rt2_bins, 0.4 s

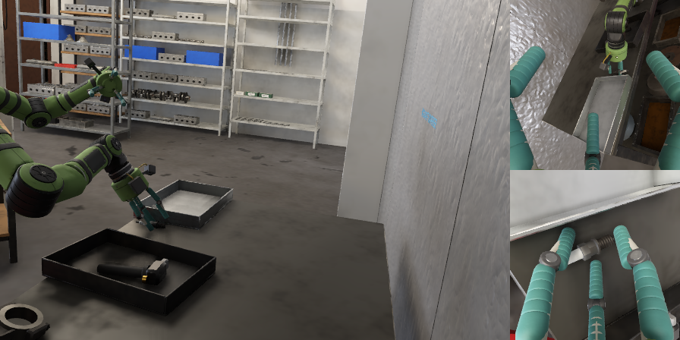R 512 -282 22, 52 -22 -82, 76 -32 57, 46. L 487 90 324, -21 -97 -12, -94 23 -26, 102. Camera 101 -1397 482, 52 82 -25, 85 -52 9

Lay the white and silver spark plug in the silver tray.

0 128 128 128 128 128 128 255 128 128 128 128 128 128 0
